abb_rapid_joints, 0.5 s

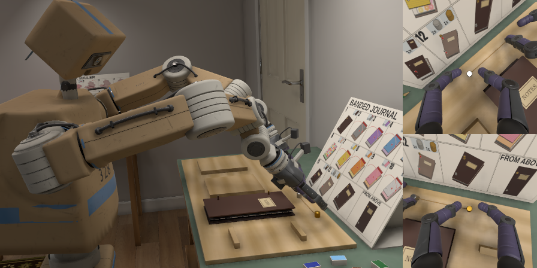R joints 111 6 -114 78 -53 -17 -117, 615 -79 52, 66 11 -74, 17 -99 0, 31, tips 0 -24 146, 0 24 147. L joints 117 5 -130 67 -30 16 -143, 617 58 53, 43 -36 -83, -64 -77 0, 31, tips 0 24 146, 0 -24 147. Torso joints 336. Base. Camera 242 -1039 465, 10 97 -22, 99 -12 -6
T_ROB_R: MoveAbsJ [111.5,5.9,-113.6,78.0,-52.8,-17.3,-117.3], vmax, fine, tool0;
T_ROB_R: g_MoveTo 31.4;
T_ROB_R: Set_thumb [0.0,-24.3,146.1];
T_ROB_R: Set_index [0.0,23.8,146.5];
T_ROB_L: MoveAbsJ [116.8,4.9,-130.0,66.9,-29.7,16.5,-142.7], vmax, fine, tool0;
T_ROB_L: g_MoveTo 31.4;
T_ROB_L: Set_thumb [0.0,24.1,145.7];
T_ROB_L: Set_index [0.0,-23.9,146.7];
Set_torso [336.2];
Set_base [0.0,0.0,0.0];

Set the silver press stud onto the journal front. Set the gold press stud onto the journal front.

T_ROB_R: MoveAbsJ [109.1,6.0,-114.8,78.2,-51.0,-19.4,-117.5], vmax, fine, tool0;
T_ROB_R: g_MoveTo 31.7;
T_ROB_R: Set_thumb [0.0,-24.1,146.4];
T_ROB_R: Set_index [0.0,24.1,146.6];
T_ROB_L: MoveAbsJ [114.3,5.1,-130.6,67.0,-28.3,14.4,-143.2], vmax, fine, tool0;
T_ROB_L: g_MoveTo 31.5;
T_ROB_L: Set_index [0.0,-23.8,146.9];
